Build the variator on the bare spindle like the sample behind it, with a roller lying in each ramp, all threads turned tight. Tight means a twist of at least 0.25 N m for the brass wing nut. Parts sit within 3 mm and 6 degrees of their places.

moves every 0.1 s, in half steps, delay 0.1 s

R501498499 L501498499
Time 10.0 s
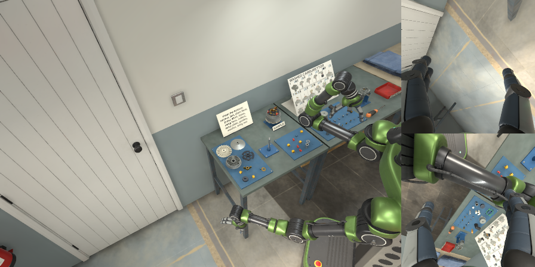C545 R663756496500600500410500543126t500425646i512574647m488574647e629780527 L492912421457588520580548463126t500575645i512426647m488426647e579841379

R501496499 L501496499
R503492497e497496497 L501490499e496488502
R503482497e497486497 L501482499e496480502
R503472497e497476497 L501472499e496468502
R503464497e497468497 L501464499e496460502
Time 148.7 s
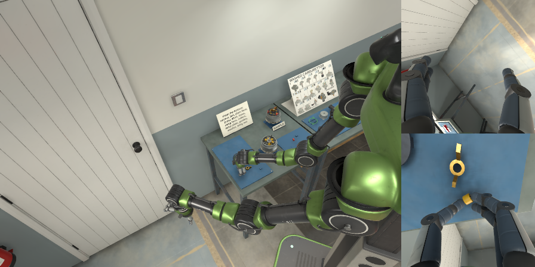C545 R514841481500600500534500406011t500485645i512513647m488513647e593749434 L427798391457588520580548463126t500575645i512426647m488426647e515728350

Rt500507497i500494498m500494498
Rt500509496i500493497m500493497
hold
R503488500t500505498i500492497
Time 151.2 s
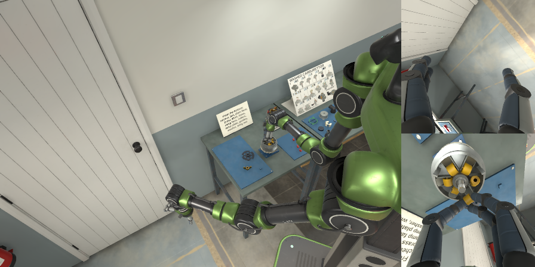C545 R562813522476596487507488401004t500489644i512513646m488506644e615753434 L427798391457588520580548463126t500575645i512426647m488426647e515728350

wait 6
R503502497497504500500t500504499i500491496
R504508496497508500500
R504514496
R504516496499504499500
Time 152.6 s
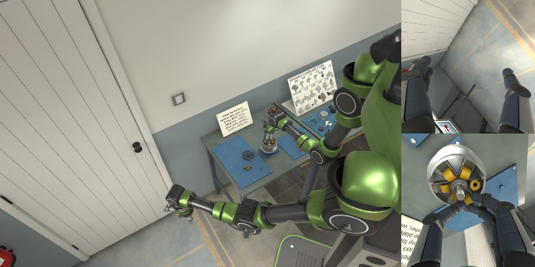C545 R562817522476596486503486401004t500488645i512512646m488506644e615753435 L427798391457588520580548463126t500575645i512426647m488426647e515728350

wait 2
Rt500502499i500496499
Rt500499500i500499500
Rt500498500i500502500m500502500
Rt500498500i500502500m500503500
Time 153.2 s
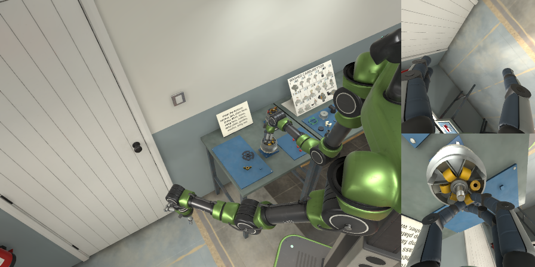C545 R562817522476596486503486401006t500486645i512513646m488506644e615752435 L427798391457588520580548463126t500575645i512426647m488426647e515728350

hold
hold
R501492499t500499500m500504501
R501482499m500505502
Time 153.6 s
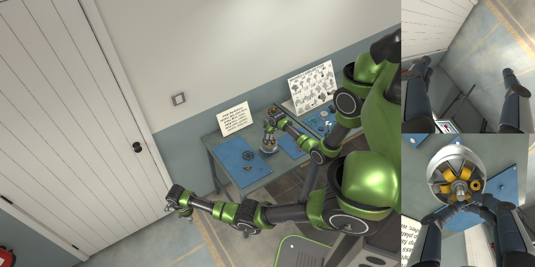C545 R562817522476596486503486401009t500485645i512515646m488509644e615753435 L427798391457588520580548463126t500575645i512426647m488426647e515728350

R501470499t500498500m500505502
R503460497t500499501m500504502
R501458499t500499501i500501500m500503501
R501466499
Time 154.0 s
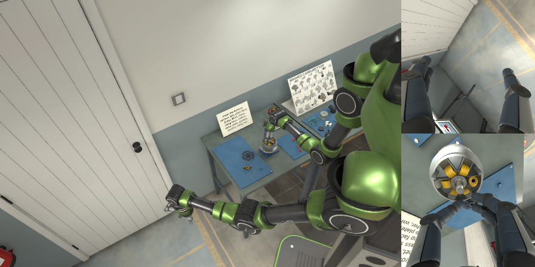C545 R562811522476596486503486401013t500484645i512515646m488514646e615753434 L427798391457588520580548463126t500575645i512426647m488426647e515728350

R501478499
hold
hold
hold
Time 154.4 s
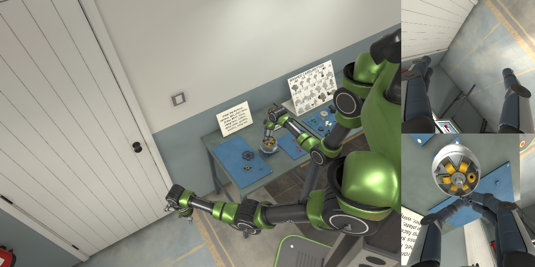C545 R562808522476596486503486401015t500484646i512516646m488515646e615753434 L427798391457588520580548463126t500575645i512426647m488426647e515728350

Rt500499500m500501500
Rt500491503i500508503m500509503
Rt500473505i500525505m500528505
Rt500456503i500546503m500541503
Rt500454498i500547499m500550497
Ri500537495
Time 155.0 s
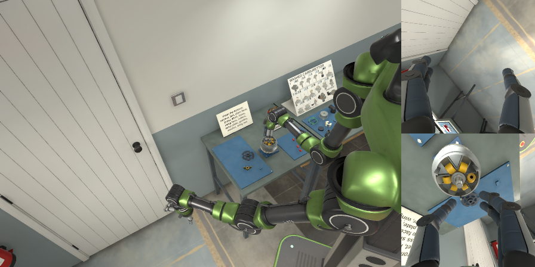C545 R562808522476596486503486401075t500453651i512545652m488544652e615753434 L427798391457588520580548463126t500575645i512426647m488426647e515728350

Rt500480495i500520495m500522495
Rm500509498
Ri500504499
R500498497t500503500i500497500m500495500
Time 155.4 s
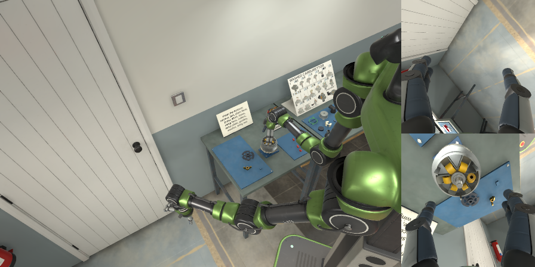C545 R562808522476596486503486401126t500426646i512573647m488574647e615753434 L427798391457588520580548463126t500575645i512426647m488426647e515728350

R493502496501500499500t500512500i500488500m500488500
R486506495503502497500
R470514492503502494500t500510499i500490499m500490499
R457520488504502490500t500510499i500490499m500489499
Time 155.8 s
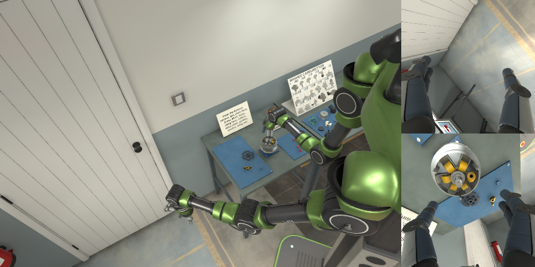C545 R561809521477596487502487401109t500437646i512562647m488563647e614752435 L427798391457588520580548463126t500575645i512426647m488426647e515728350

R443530486504502487500t500511500i500489500m500489500
R434538484505502486500t500512500i500488500m500488500
R427544483506504484500t500512499i500488498m500487498
R425548482506504484500t500511495i500488494m500488494
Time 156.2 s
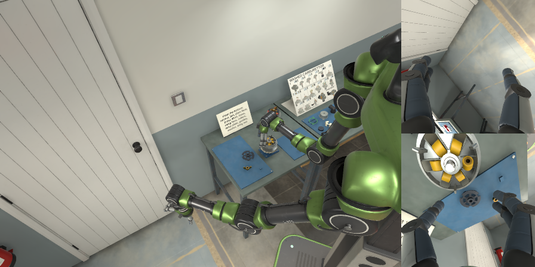C545 R550815519485598489500489401084t500449646i512550647m488550646e608751438 L427798391457588520580548463126t500575645i512426647m488426647e515728350

R427550483506504484500t500512490i500487489m500487489
R434552484505504486500t500513485i500487486m500487486
R445552486504502487500t500512488i500489489m500489489
R457550488504502490500t500511493i500490494m500490494
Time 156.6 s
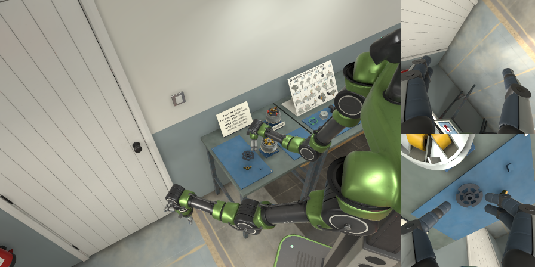C545 R537825517495600493496492400051t500465634i512533634m488533634e598748444 L427798391457588520580548463126t500575645i512426647m488426647e515728350

R471544490501502493500t500499500i500501500m500501500
R481538494t500507497i500495498m500495498
R491528498t500502498i500499499m500499499
R497518497t500509495i500493497m500493497
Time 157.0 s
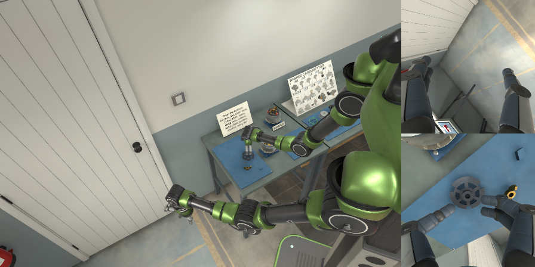C545 R532833515499600493495493400039t500471630i512528631m488527631e592745448 L427799391457588520580548463126t500575645i512426647m488426647e515728350

Rt500503500i500497500m500497500
Rt500503500i500497500m500498500
R501498499t500499502i500500501m500500501
R501498499501500499500t500502500i500498500m500498500
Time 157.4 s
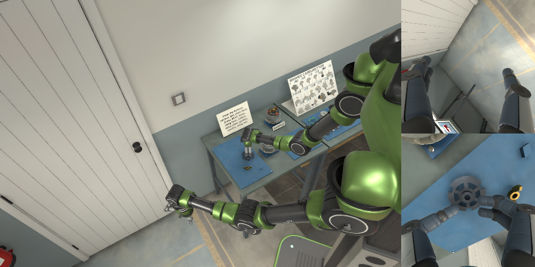C545 R532835515499600493495493400030t500476628i512523630m488524630e592745448 L427798391457588520580548463126t500575645i512426647m488426647e515728350

Rt500499501i500500501m500500501
hold
hold
R503510500
R503522500
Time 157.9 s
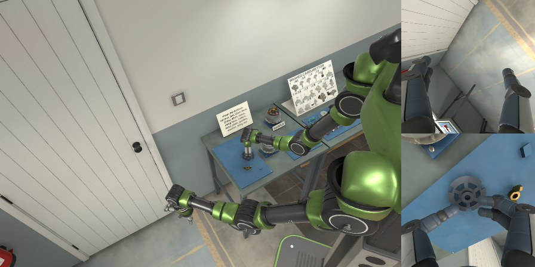C545 R531835515500600494495494400031t500476629i512523631m488523631e591745448 L427798391457588520580548463126t500575645i512426647m488426647e515728350

R504534501
R503536500
R503532500
R501524499
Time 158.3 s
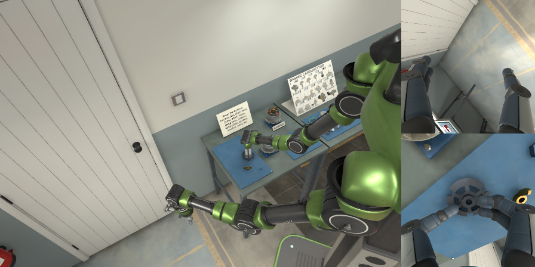C545 R532841516500600494495494400031t500475629i512523631m488523631e588743451 L427798391457588520580548463126t500575645i512426647m488426647e515728350

R503514497
hold
hold
hold
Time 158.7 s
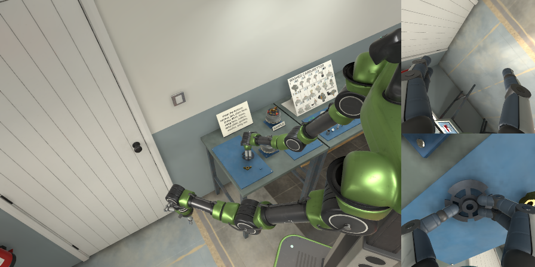C545 R532844516500600494495494400031t500475629i512523631m488523631e587742452 L427798391457588520580548463126t500575645i512426647m488426647e515728350

Rt500504500i500495500m500496500
Rt500505500m500495500
Ri500495500m500495500
Rt500505500i500495500m500495500
Rt500505500i500495500m500495500
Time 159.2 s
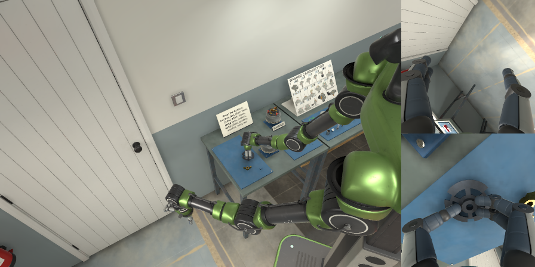C545 R532844516500600494495494400021t500481629i512518631m488519631e587742452 L427798391457588520580548463126t500575645i512426647m488426647e515728350

Rt500505500i500495500m500495500
Rt500501499i500498499m500499499
R503500497t500504497i500496498m500497498
Rt500507495i500494496m500495496
R501500499t500508495
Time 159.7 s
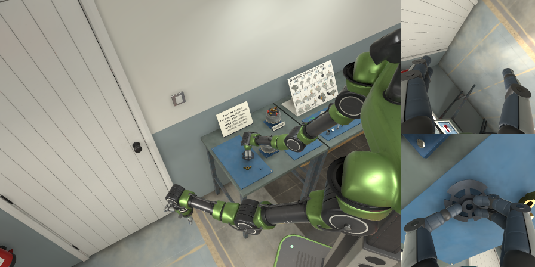C545 R532844516500600494495494400019t500481629i512517631m488517631e587742452 L427798391457588520580548463126t500575645i512426647m488426647e515728350

Rt500509496m500494498
Rm500494498
R503500497
Ri500493497
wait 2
R501488499
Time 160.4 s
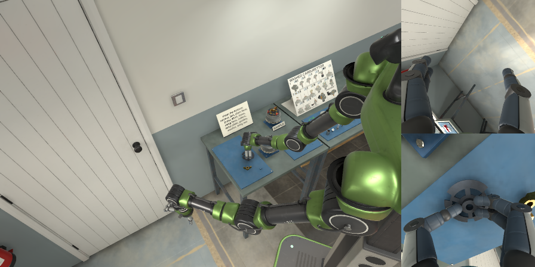C545 R532844516500600494495494400019t500481629i512517631m488517631e587742452 L427798391457588520580548463126t500575645i512426647m488426647e515728350

R503478500
R503464500
R504450498
R511428499
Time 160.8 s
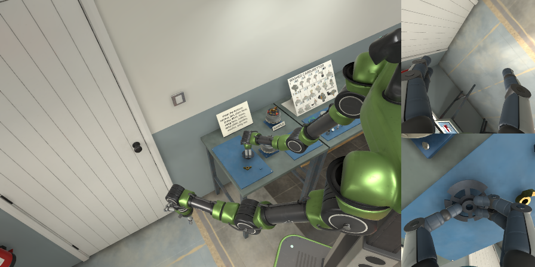C545 R532839516500600494495494400019t500481630i512517631m488517631e590744450 L427799391457588520580548463126t500575645i512426647m488426647e515728350

R520408502
R537396506500498500500
R550394510
R565404515500498500500
